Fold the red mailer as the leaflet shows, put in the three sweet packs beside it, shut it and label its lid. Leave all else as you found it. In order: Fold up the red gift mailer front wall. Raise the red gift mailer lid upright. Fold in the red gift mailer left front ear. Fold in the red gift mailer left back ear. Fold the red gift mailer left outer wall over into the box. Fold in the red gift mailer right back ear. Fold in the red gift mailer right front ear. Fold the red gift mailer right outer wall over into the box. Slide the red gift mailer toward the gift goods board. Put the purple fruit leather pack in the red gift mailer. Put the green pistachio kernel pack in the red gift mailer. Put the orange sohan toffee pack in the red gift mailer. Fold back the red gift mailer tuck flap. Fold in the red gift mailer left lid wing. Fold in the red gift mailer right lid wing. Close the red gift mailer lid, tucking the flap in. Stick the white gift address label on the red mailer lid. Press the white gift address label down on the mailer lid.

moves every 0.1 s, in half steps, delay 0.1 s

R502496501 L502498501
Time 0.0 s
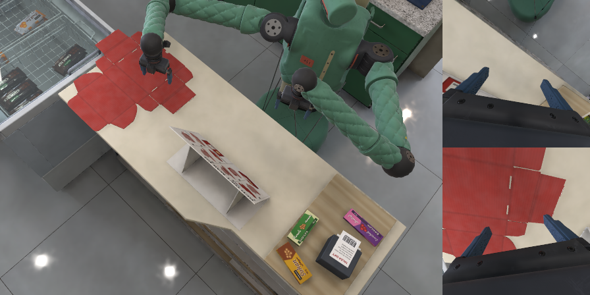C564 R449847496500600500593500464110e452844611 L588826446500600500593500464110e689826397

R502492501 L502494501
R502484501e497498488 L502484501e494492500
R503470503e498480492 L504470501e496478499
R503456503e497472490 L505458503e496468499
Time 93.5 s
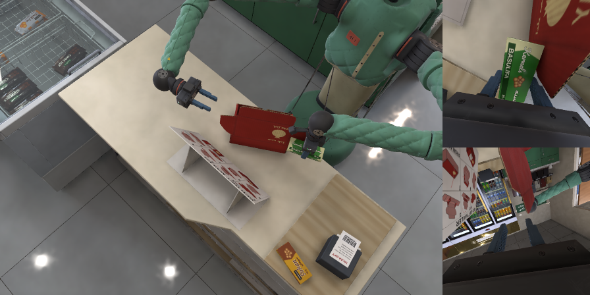C564 R510808441588500452548494587040e507797586 L602840417500600499543501590057e718758383

L393518565e362510519
L382520555e358516527
L386522552e363522531
L393524550e373526535
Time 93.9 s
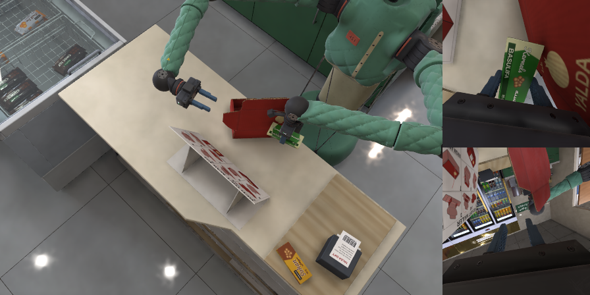C564 R509808441588500452548494587040e507797586 L581844430501600500548499588057e697758387

L417522540
L448516524
L476508510
L494502502501502502500
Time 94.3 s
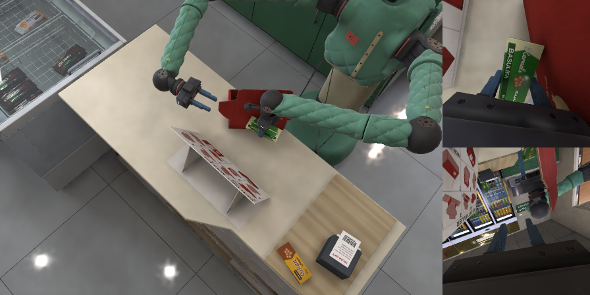C564 R510808441588500452548494587040e507797586 L562850439501600500547500588057e676761393

hold
hold
R493502514493492512500 L508492490
R484510527482480527500 L511488479
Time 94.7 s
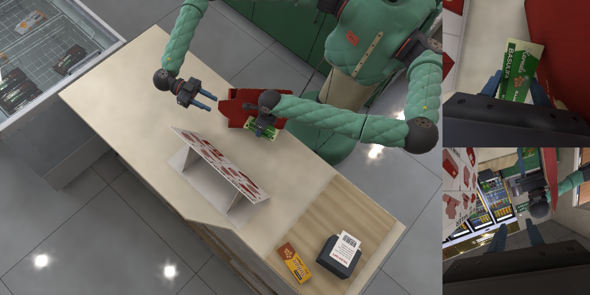C564 R510808441588501452548495588040e507797586 L562850438500600500548500588057e676762393

R475518540474468544500 L517484462
R466524550468458558500 L524482448
R459526556463452565500e508476442 L531478442
R457526559462450568500 L539478442
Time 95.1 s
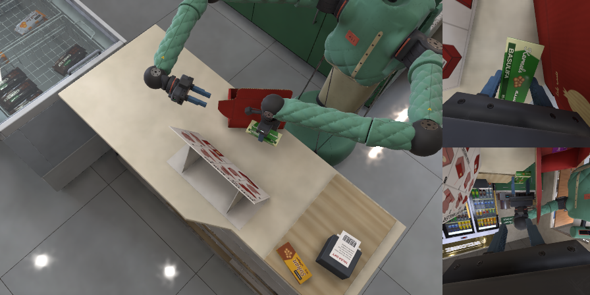C564 R502813450593525473520527594040e508793579 L565847429500600500548500588057e684762389

R460528560462452568500 L559480439e551502481
R470532559460450568500 L576480433
R507538558461450564500 L586480434
R540544558460450562500 L591484437
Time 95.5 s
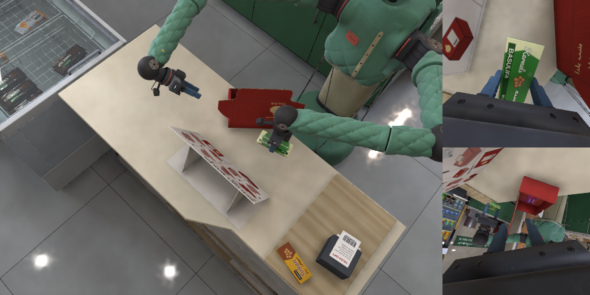C564 R495821463577563491467551580040e508788585 L578844415500600500548500588057e702761384

R563550558458450562500 L599488453e584508482
R572548556460452562505e502500588 L605490473499498498500e588504488
R576550553462452560500e505504583 L610490486e590508489
R578554546464450559500e507510575 L615494491e597514491
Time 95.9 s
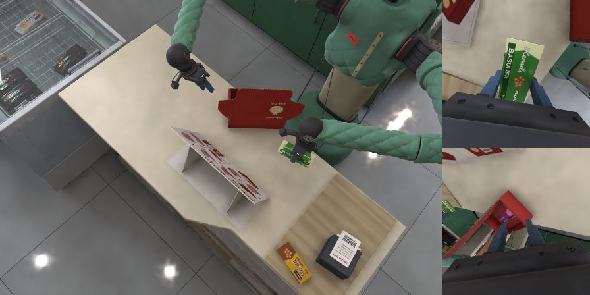C564 R509832475543590491421543543045e509788608 L600841406500600500548500588057e725761381

R581556533473452557500 L613494491500498500500e600516495
R577558519484458552500 L607496491e595520498
R562548509494468541500 L587496492e573516502
R545536505497478530500 L563498494
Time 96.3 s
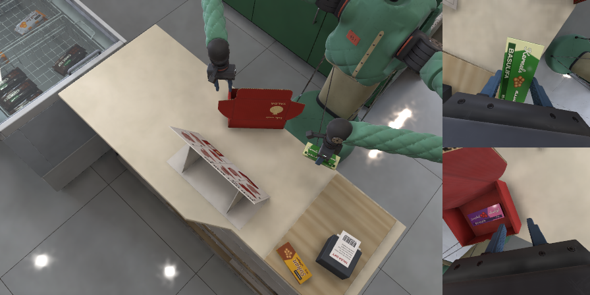C564 R525845481509598483401510507045e510788616 L623841405499600499547501588057e748764381

R521516503498488515500 L531498498
R507504502 L509496502
L501496504
hold
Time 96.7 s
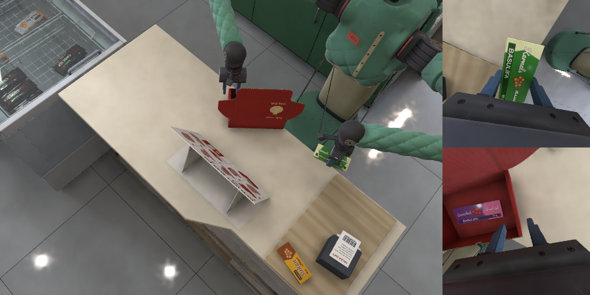C564 R529849481500598483400500499045e510789616 L629841404500600500547500588057e752765381

R502498501
R503510503
R503528503
R503544503
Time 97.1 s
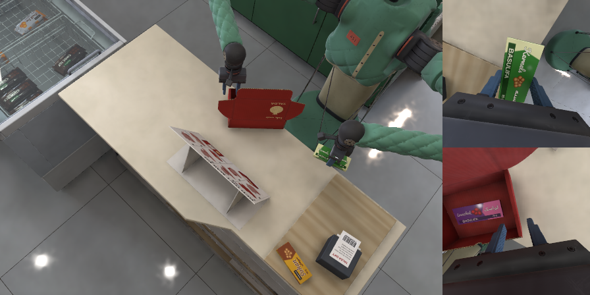C564 R529851482500598483400500499045e510790616 L629841404500600500547500588057e752765381

R503552503
R503554503
R502548501
R502536501
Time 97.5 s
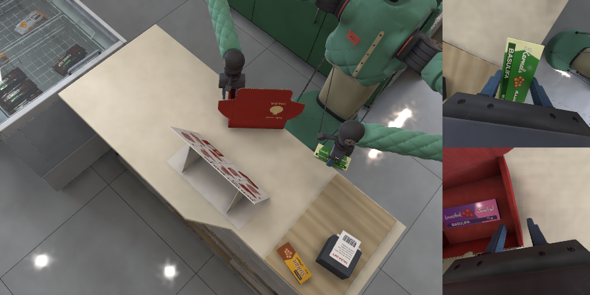C564 R529862482500598483400500499045e509795616 L629841404500600500547500588057e752765381

R502524501
R502510501
Re498494486
hold
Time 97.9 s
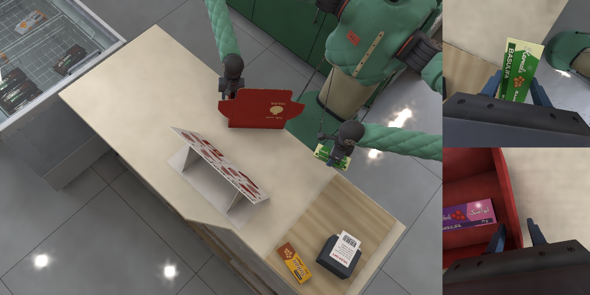C564 R529867482500598483400500499045e509796615 L629841404500600500547500588057e752765381

R502496499500502500460
R502496501500502500460
R502496501500500500460
R502496501500500500470
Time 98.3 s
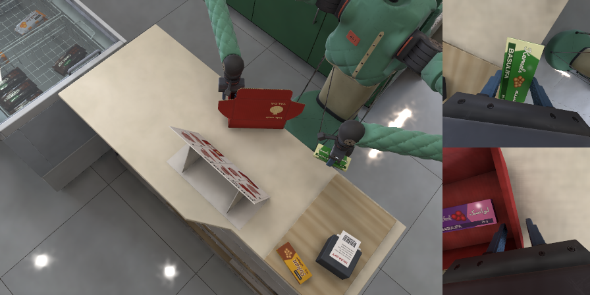C564 R529867482500598483400500500019e509795615 L629841404500600500547500588057e752765381

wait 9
R502496499
hold
hold
hold
R503496497500502500500
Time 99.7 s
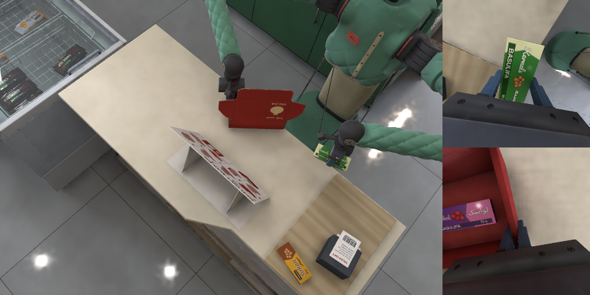C564 R529867482500599483400500500009e509795615 L629841404500600500547500588057e752765381

R505496495500506500500
R505498488500510500500
R506498484500512500500
R507496480500516500500
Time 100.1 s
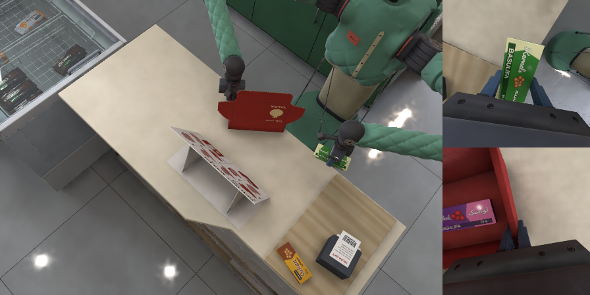C564 R530867480499599483400500505009e509795613 L629841404500600500547500588057e752765381

R508496475500520500500
R511496470500524500500
R512496468500526500500
R516496467500524500500
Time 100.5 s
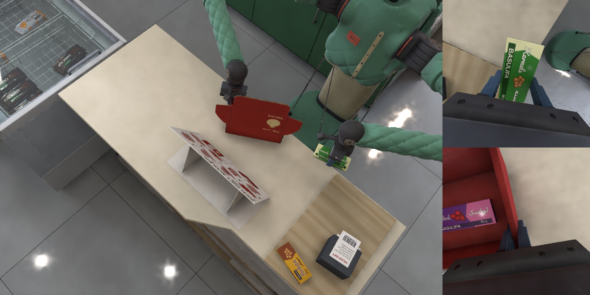C564 R531867474497599483402500521009e508794607 L629841404500600500547500588057e752765381

R517496469500524500500
R517498469500524500500
R513498472500520500500
R511496479500516500500
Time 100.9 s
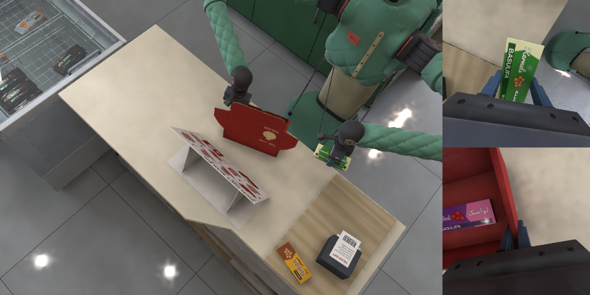C564 R535867466493599484408500540009e507794596 L629841404500600500547500588057e752765381

R510496483500512500500
R507498488500508500500
R505498495500506500531
R504496499
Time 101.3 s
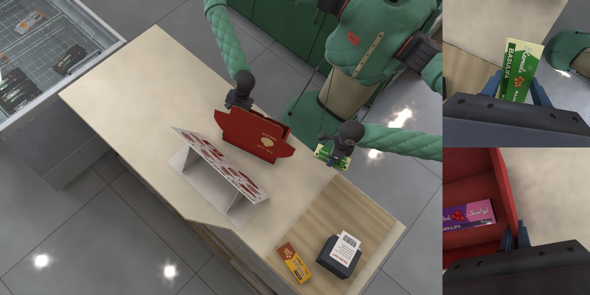C564 R536867463492599485412500547009e507794592 L629841404500600500547500588057e752765381

Re500496485
hold
hold
hold
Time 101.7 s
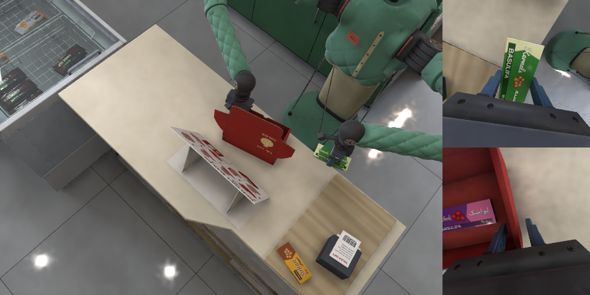C564 R536867463492599485412500547040e507792592 L629841404500600500547500588057e752765381

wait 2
R500476500
R499450498500502500500
R490424503498506492500 L499496504
R478410510495514481500 L494496510
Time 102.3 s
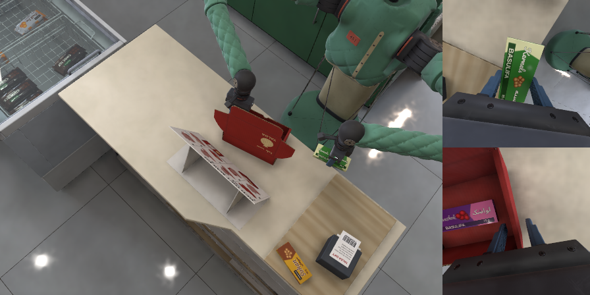C564 R536860462493599485412501548040e507790593 L629841404500600500547500588057e752765381

R457412524493524465500e502496549 L475496529
R440422532492532453500 L453498549
R428422533493540442500 L429500570e396478498
R428426525497542435500 L416500582e379474503
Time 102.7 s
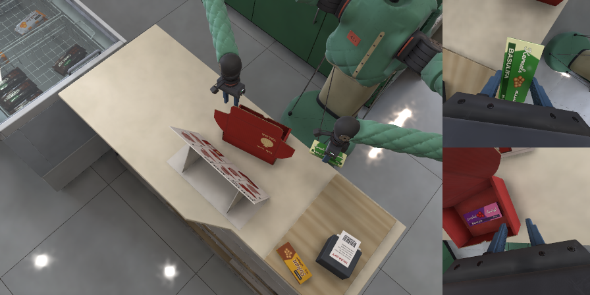C564 R526842467517596479427527563040e508790607 L622841411500600500547500588057e739762381

R426420511505548424500 L406502582e367480506
R429418496513550416500 L402506575e364490510
R438420483517548415500 L401510565e367500514
R448424474519546413500 L399512557e367504520
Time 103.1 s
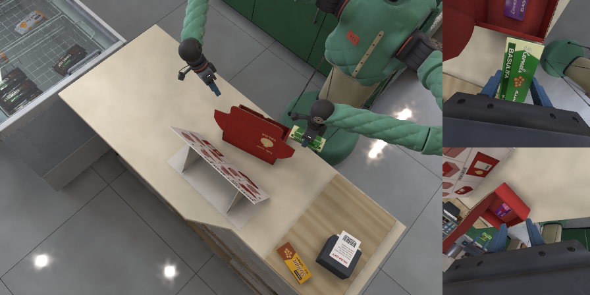C564 R509825468559575469479551583040e508794607 L600842428501600499547500588057e712757384

R475436459522536410500 L397510556e368508526
R499448442523528405500 L395512556e368512532
R517458430523522407500 L395516550
R524466432520518416500 L401516540
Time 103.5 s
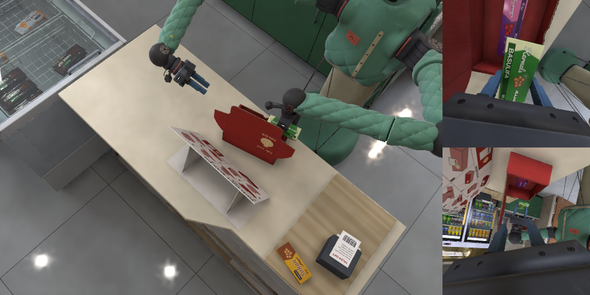C564 R503813459586530459532532589040e507802597 L577846440501600500547500588057e685758391

R533476444514514441500 L421514529
R536484462508508467500 L444510517
R528490480503502487500 L475502507
R515494494501500496500
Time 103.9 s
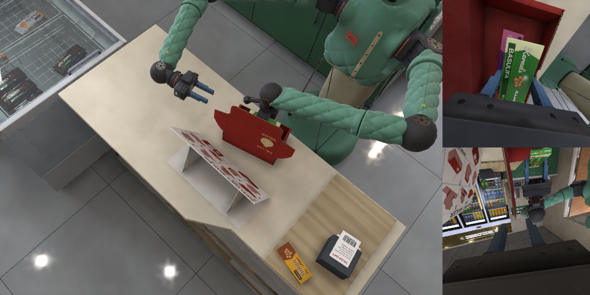C564 R508808449588501453547509588040e506807593 L561850446501600500547500588057e673761395

hold
hold
R502500499
hold
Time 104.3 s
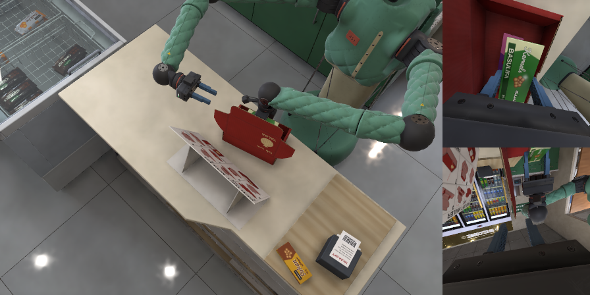C564 R509808448588500453547509588040e507808593 L561850446500600500547500588057e673761395

R504498499 L501496498
R506498498 L503496497
hold
hold
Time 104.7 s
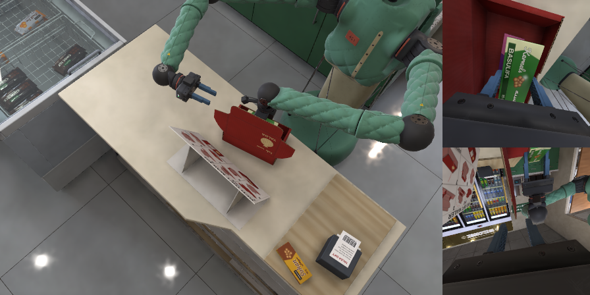C564 R509809448588500453547509588040e506808593 L561850446500600500547500588057e673761395

hold
L501512496
L500532492e482524501
L499556488
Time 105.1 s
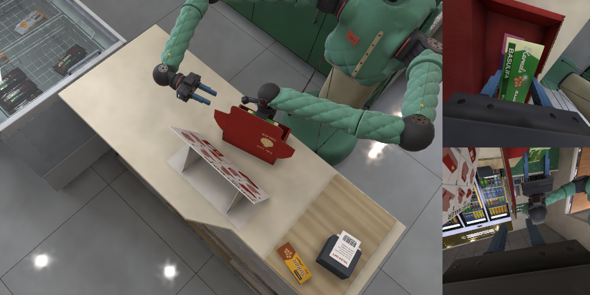C564 R509809448588500453547509588040e507808593 L561852445500600500547500588057e672762395

L496568486
L497566488
L498548494
L501530498
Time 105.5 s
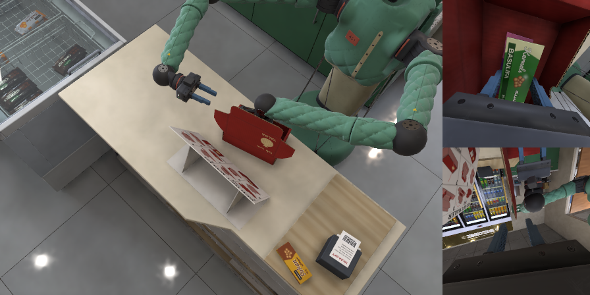C564 R509809448588500453547508588040e507808593 L559866442500600500547500588057e669770394

L504516499500498500517
hold
hold
hold
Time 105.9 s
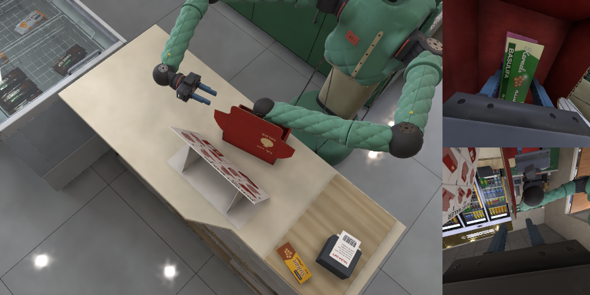C564 R509809448588500453547509588040e507808593 L560870442500600500546500589070e669771393

L502494499
L503474503
L508446506e500480506
L515416511
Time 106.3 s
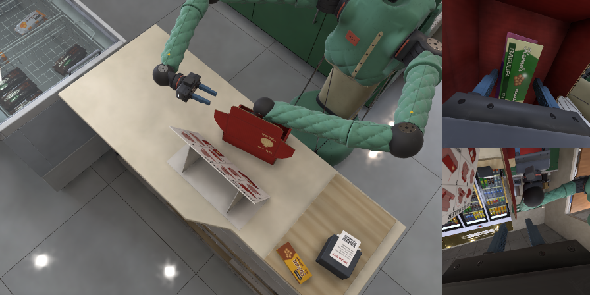C564 R509809448588500453547508588040e507808593 L560866442500600500546500589074e670768394

L526400512499500502512
L557414498
L591434476500502500500e580474475
L615458458e601486466
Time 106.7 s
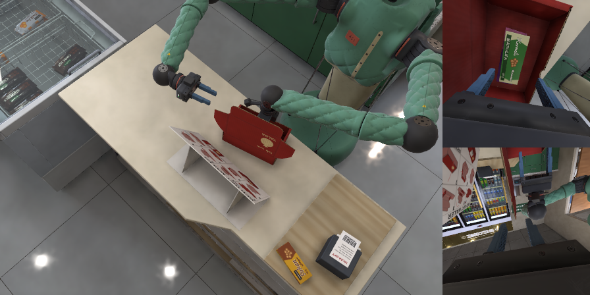C564 R509809448588500453547509588040e507808593 L568848443499600499546501589086e684758391

L625470447e615496464
L625478441e620506467
L624482435e624512470
L622482427e628518475
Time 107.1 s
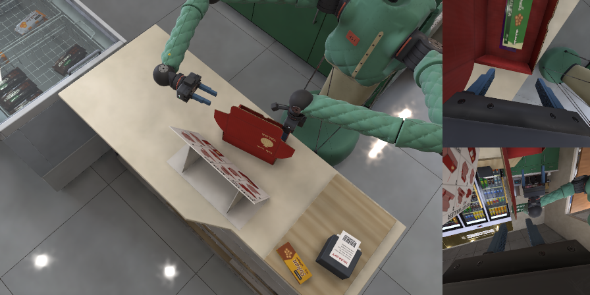C564 R509809448588500453547509588040e507808593 L594842431499600499547501588086e713757384

L614482421501502498500e625524480
L595486403501506498500e610532486
L574490386499508498500e591532491
L552494373499510498500e566534493
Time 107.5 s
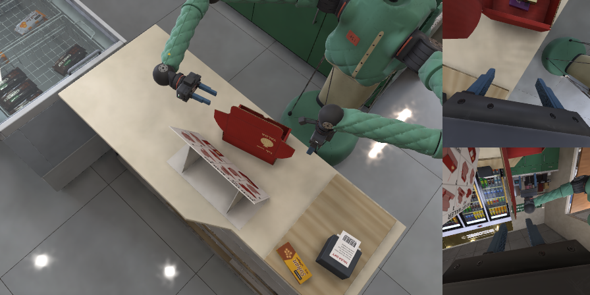C564 R509809448588500453547509588040e507808593 L616839412499600500550500587086e740762381

L530494368499512498500e542528493
L508496364500516500500e511524493
L490498364498518501500
L477498363498518499500
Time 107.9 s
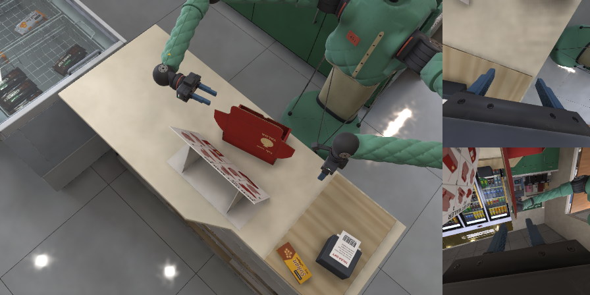C564 R509809448588500453547508588040e506808593 L620838384499600501558500581086e746766380

L469498363498518499500
L459498366498518501500e427516490
L452500370498516501500e413514492
R502496501 L446498371498516501500e399520493
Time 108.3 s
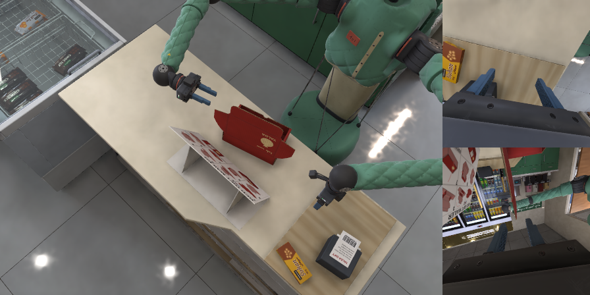C564 R509809448588500453547508588040e507808593 L613838354500600501568499573086e735769378

L444500372498516501500e387528494
L442500372498516501500e376532499
L444502374496516501500e367536504
L449508383496516501500e364544510
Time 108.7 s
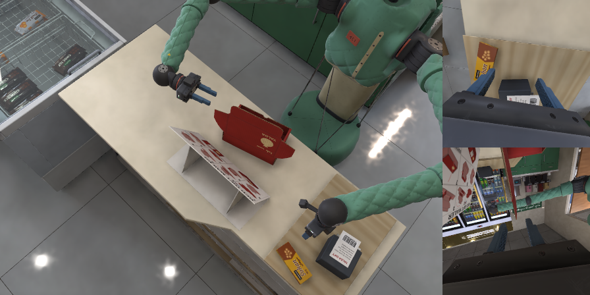C564 R509809448588500453547508588040e507808593 L600839326501600501577499564086e714774378

L454514394497514503500e361552513
L467526430498510501500e387550517
L486532469
L497522490
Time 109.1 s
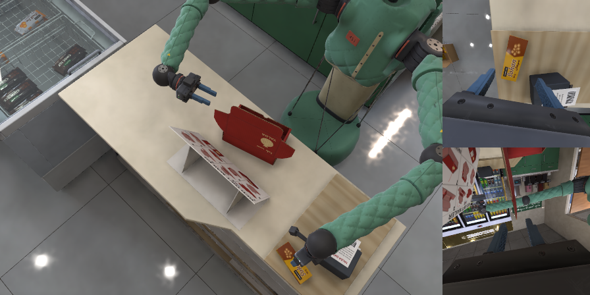C564 R509809448588500453547508588040e507808593 L592842308500600501582499558086e699780380

hold
hold
hold
hold
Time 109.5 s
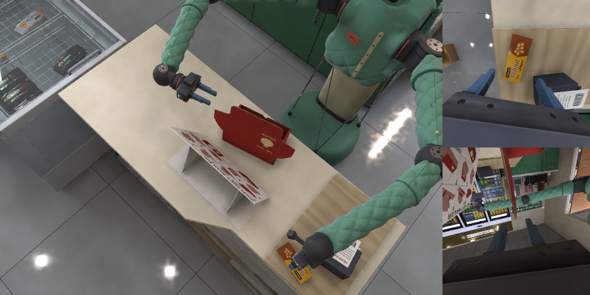C564 R509809448588500453547509588040e507808593 L592845306500600500582500557086e697781380

hold
L502500501
hold
hold
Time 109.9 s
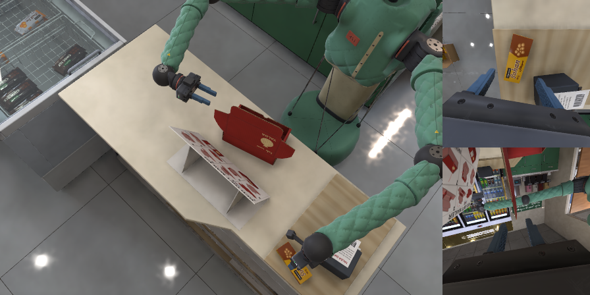C564 R509809448588500453547508588040e507808593 L591846306500600500582500557086e696781380

hold
L504516501501500502496
L504538501
L504566501500502500500
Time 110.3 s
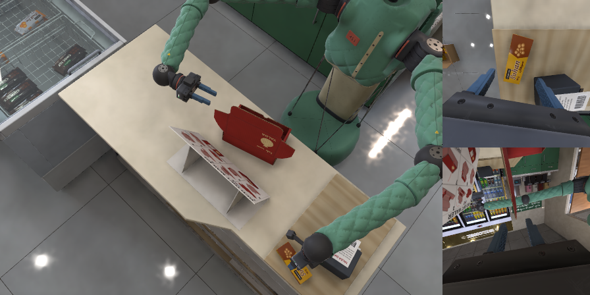C564 R509809448588500453547509588040e507808593 L591850306500600500582500557085e697784379

L503582503
L503582503
L504570501
L504546501
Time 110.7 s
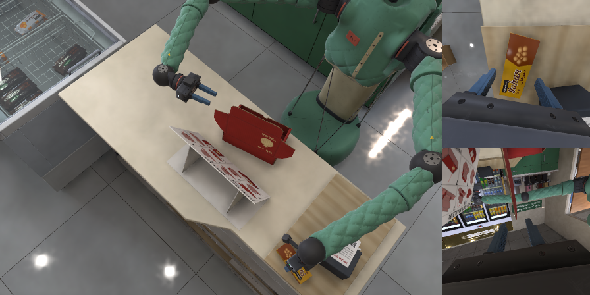C564 R509809448588500453547508588040e506808593 L591867307500600500583500556082e696792378

L505524503
L504508501
L502500501
L502498501500502500500
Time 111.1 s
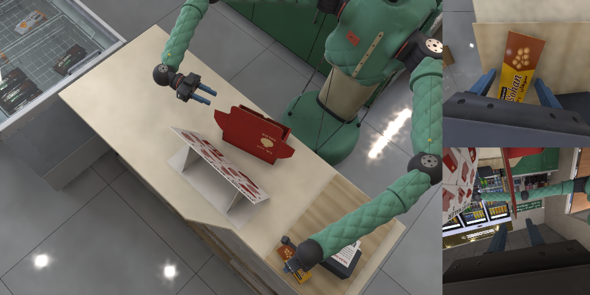C564 R509809448588500453547509588040e507808593 L591871307500600500583500556082e696794378

L502498501500502500460
L504496501500500500460
L502496501500500500460
hold
hold
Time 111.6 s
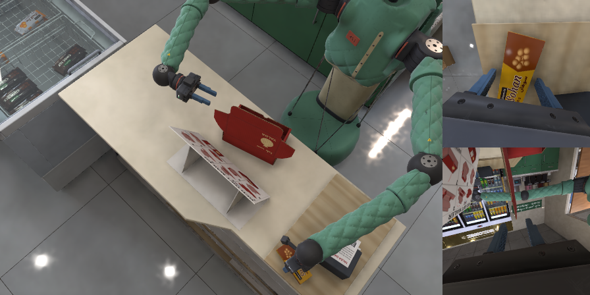C564 R509809448588500453547509588040e507808593 L591871307500600500583500556082e696794378

L504498501498500501460
L504498501498500501460
L504498501500500500490
L504498501500500500490
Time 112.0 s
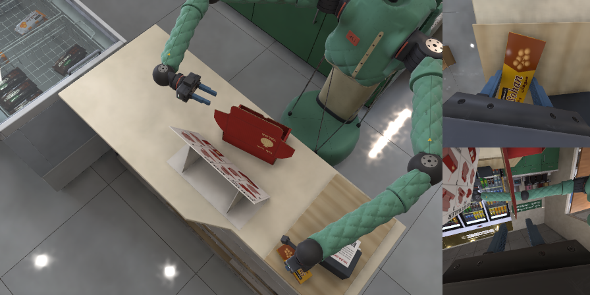C564 R509809448588500453547509588040e507808593 L591871307500600500583500556057e696794378

L504498501500500500490
hold
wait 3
L502474501
L502448501
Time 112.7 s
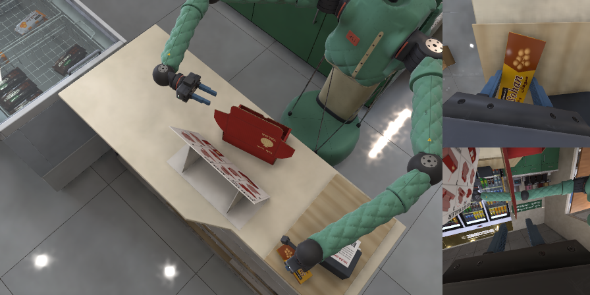C564 R509809448588500453547508588040e507808593 L591869307500600500583500556057e696793378

L506416509e480470509
L509398520
L514396538500498500500
L523412558500496500500
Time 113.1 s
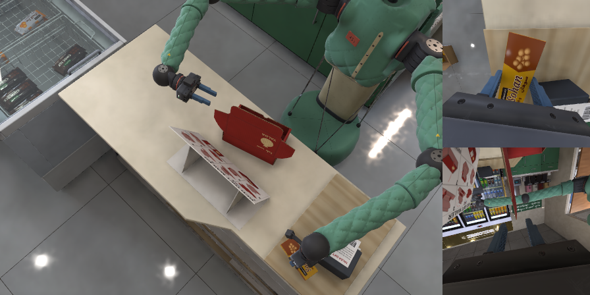C564 R509809448588500453547509588040e507808593 L593850311500600499583500556057e702782379

L540440583500490500500
L550466605502486499500
L557484615502484501500e573480495
L558488619502482501500e570482498
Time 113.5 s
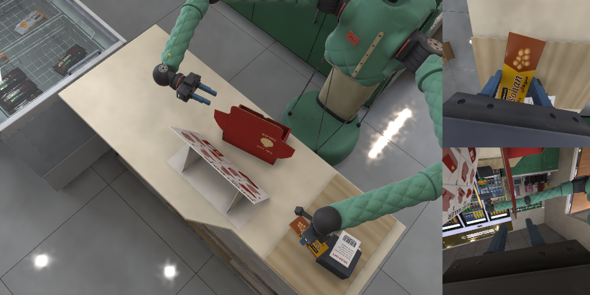C564 R509809448588500453547509588040e507808593 L602842332500600498577501564057e722773378

L561490623502480499500e568488501
L558492621502480499500e556492502
L554492622504482499500e550494503
L551492625504482499500e545494505
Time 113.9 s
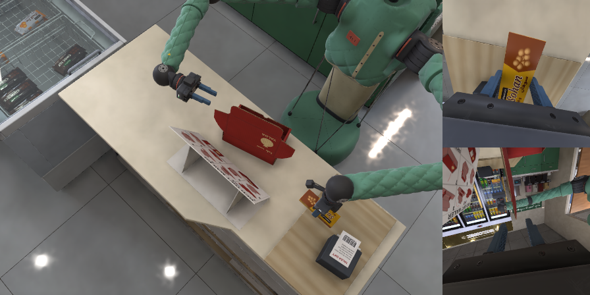C564 R509809448588500453547509588040e506808593 L614840358500600499567501574057e740769379

L548496628502480499500e534494506
L540498628502482499500e522494505
L535498634502482499500e511492503
L526500632502482499500e499490502
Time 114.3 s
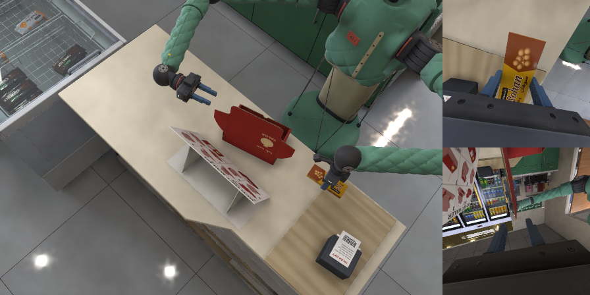C564 R509809448588500453547509588040e507808593 L623839386500600499556501583057e749766380

L502502626502484499500e467486500
L474504622502488499500e434480499
L448506619502490499500e402478498
L432506611502492499500e385478501
